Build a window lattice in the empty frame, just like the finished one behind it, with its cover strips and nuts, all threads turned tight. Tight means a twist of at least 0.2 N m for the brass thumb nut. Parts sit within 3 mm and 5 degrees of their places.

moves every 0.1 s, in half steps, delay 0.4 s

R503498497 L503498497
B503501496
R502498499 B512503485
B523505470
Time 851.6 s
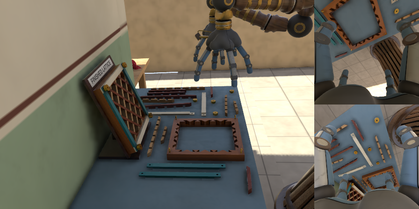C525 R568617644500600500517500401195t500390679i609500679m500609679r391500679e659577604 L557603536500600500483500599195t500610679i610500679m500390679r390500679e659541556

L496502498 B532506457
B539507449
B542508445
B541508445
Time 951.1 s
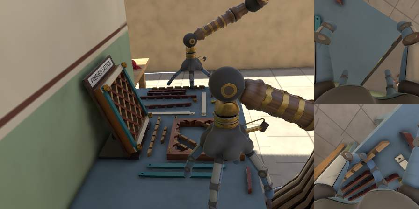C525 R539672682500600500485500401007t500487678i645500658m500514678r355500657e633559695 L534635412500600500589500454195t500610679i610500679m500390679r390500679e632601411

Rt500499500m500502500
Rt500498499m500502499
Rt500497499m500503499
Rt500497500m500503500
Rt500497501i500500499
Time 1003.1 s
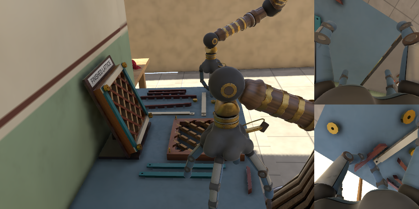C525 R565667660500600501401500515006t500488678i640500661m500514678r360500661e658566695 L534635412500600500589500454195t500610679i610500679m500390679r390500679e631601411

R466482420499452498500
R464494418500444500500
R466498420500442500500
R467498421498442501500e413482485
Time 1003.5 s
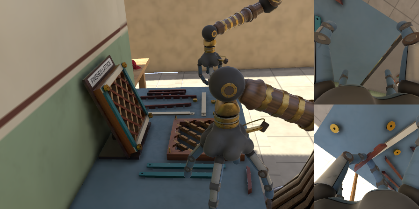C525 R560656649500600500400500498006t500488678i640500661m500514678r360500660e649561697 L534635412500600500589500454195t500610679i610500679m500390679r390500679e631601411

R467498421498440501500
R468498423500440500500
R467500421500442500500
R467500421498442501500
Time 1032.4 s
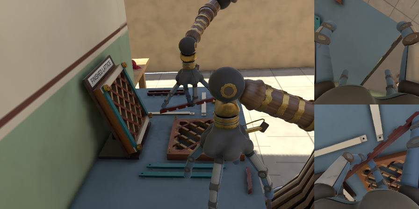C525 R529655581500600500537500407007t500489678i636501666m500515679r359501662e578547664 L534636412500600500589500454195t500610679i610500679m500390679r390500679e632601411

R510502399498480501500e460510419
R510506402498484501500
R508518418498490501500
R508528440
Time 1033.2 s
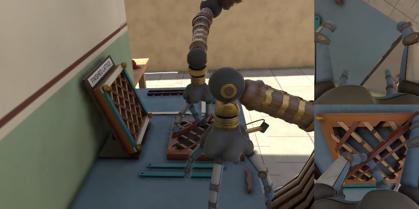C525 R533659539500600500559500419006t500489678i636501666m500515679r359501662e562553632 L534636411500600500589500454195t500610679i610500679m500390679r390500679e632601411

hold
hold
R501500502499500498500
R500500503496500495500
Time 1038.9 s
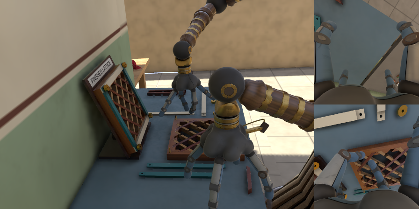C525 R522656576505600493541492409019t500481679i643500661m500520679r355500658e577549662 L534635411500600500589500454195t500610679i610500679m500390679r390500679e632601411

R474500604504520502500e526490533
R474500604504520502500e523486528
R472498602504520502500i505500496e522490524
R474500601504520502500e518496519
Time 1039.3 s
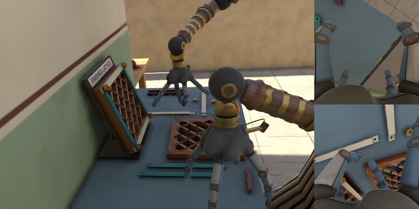C525 R516657599503600494526494404019t500481679i643500660m500520679r355500658e585548671 L534635411500600500589500454195t500610679i610500679m500390679r390500679e632601411

R474500601504520502500i503500498e517496517
R474498604503520500500e514496514
R474498604503518500500e510498510
R475500603504518502500e504500505
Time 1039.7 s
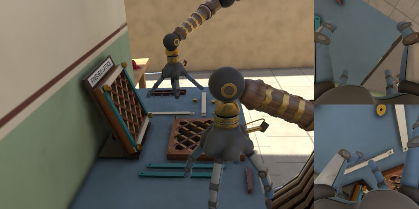C525 R509657622501600496511496401019t500481679i645500659m500520679r355500658e590546677 L534635412500600500589500454195t500610679i610500679m500390679r390500679e632601411

R475506600504516502500e503504500
R476514594504514502500e497510493
R480530573e492520484
R486542550501504502500e487526477
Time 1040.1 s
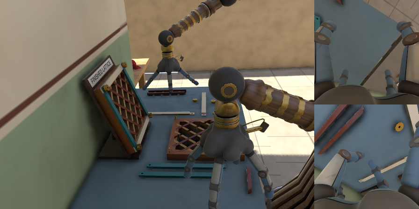C525 R503657646501600498496498400019t500481679i645500658m500520679r355500658e593545680 L534635412500600500589500454195t500610679i610500679m500390679r390500679e632601411

R495540525
R499530508
R503516500
hold
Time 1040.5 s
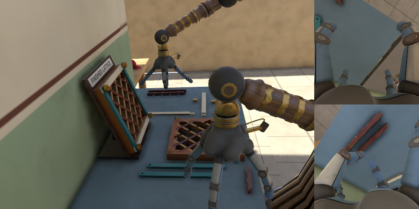C525 R498662664501600499488499401019t500481679i645500659m500520679r354500658e592549677 L534635412500600500589500454195t500610679i610500679m500390679r390500679e632601411

R502498499
hold
hold
hold
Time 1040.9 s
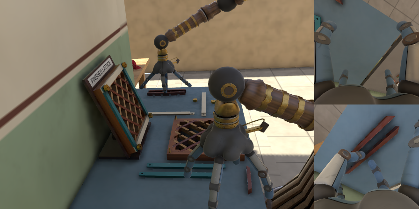C525 R498668667500600500487500401019t500481679i645500659m500520679r354500658e591552675 L534635412500600500589500454195t500610679i610500679m500390679r390500679e632601411

hold
R502498499
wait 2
R502500499
hold
R503506500t500505500i501500499m500494500
R503520500
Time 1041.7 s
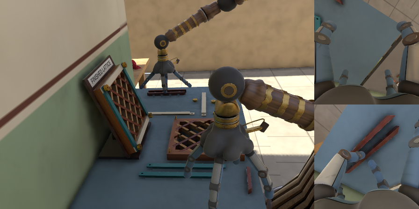C525 R497667666500600500487500401019t500481679i645500659m500520679r354500658e591551675 L534635412500600500589500454195t500610679i610500679m500390679r390500679e632601411

R502526499t500505500m500494500
R502518499t500505500m500493499
R503506500t500501499m500497498
Rt500506496i500500499m500490494r503500502
Rt500511493i496500503m500483489r508500506
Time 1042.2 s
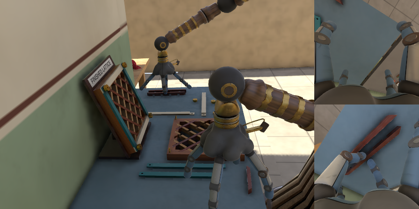C525 R497671666500600500487500401010t500485679i644500659m500515680r354500658e590554673 L534635412500600500589500454195t500610679i610500679m500390679r390500679e632601411

Rt500515491i493500506m500479487r508500506
Ri493500505r508500506
Ri503500497r497500497
Rt500513492i503500498r497500497
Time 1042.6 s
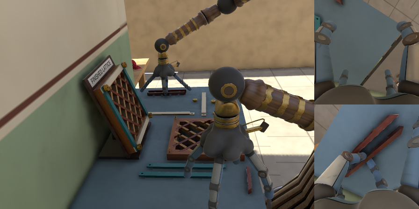C525 R497672666500600500487500401007t500486679i640500663m500513679r358500661e590555673 L534635412500600500589500454195t500610679i610500679m500390679r390500679e632601411

Rr497500497
Ri503500497m499480487r497500497
Ri503500497r499500498
hold
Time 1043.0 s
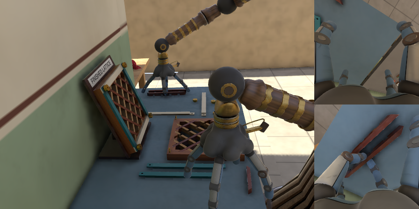C525 R497672666500600500487500401006t500487678i638500665m501513679r361500662e590555673 L534635412500600500589500454195t500610679i610500679m500390679r390500679e632601411

hold
hold
hold
hold
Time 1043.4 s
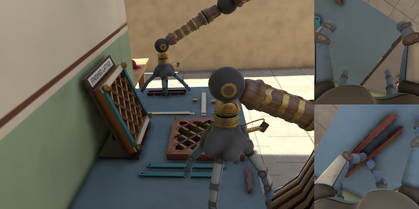C525 R497672666500600500487500401006t500487678i641500661m500512679r360500661e590555673 L534635412500600500589500454195t500610679i610500679m500390679r390500679e632601411

R502496499
R500492500
R501484502
R503476500
R504462499e503476516
R505450493e504468520
R513444469e505468522
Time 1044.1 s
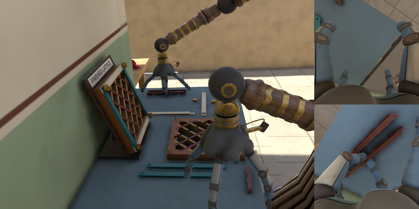C525 R497671666500600500487500401006t500487678i641500661m500512679r361500661e591554674 L534635412500600500589500454195t500610679i610500679m500390679r390500679e632601411

R522444438499496498500e509468521
R530462419499492498500e506478513
R534482405500488500500e501490504
R536494399500486500500e495498497
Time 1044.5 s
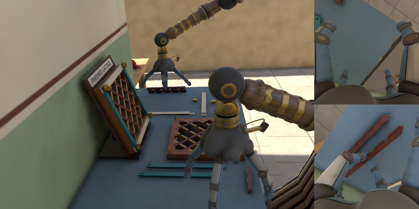C525 R498661663500600500487500401006t500487678i641500661m500512679r361500661e593547679 L534635412500600500589500454195t500610679i610500679m500390679r390500679e632601411

R536498399499484498500e487498490
R537500400499482498500
R536498401499482498500
R537500400499484498500
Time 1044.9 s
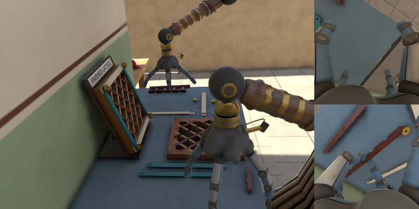C525 R505655643499600501495501400006t500487678i641500661m500512679r361500661e594544681 L534635412500600500589500454195t500610679i610500679m500390679r390500679e632601411

R536500399499484498500e474504475
R536498399500482500500e469502471
R536498401500482500500e470506470
R536500401499482498500e469510466
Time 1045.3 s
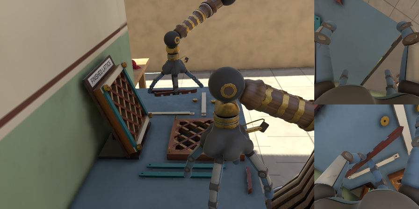C525 R513655621500600500508500400006t500487678i641500661m500512679r361500661e590545678 L534635412500600500589500454195t500610679i610500679m500390679r390500679e632601411

R536498401499482498500e467510460
R537498400499484498500e466512455
R537500400497484500500e464510452
R537500400498482501500e464512449
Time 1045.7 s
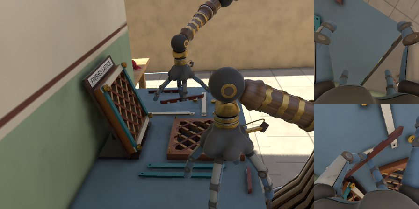C525 R520655598500600501522501402006t500487678i641500661m500512679r361500661e583546671 L534636411500600500589500454195t500610679i610500679m500390679r390500679e632601411

R536498401500482500500e465514444
R536498401500484500500e464514437
R536500401498484501500e464512434
R537500400497482500500
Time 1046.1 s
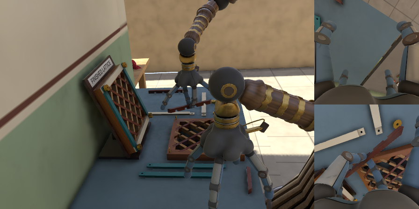C525 R528655576500600500535500406006t500487678i641500661m500512679r361500661e575548661 L534636411500600500589500454195t500610679i610500679m500390679r390500679e632601411

R536498401499482498500
R536498401500484500500
R536500401498484501500e471510420
R537502403498486501500
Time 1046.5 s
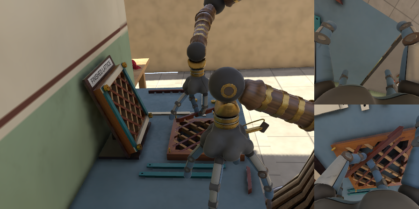C525 R536655553500600500547500412006t500487678i641500661m500512679r361500661e568551646 L534636411500600500589500454195t500610679i610500679m500390679r390500679e632601411

R534506408498490501500
R529518425
R523528445500498500500
R516530469
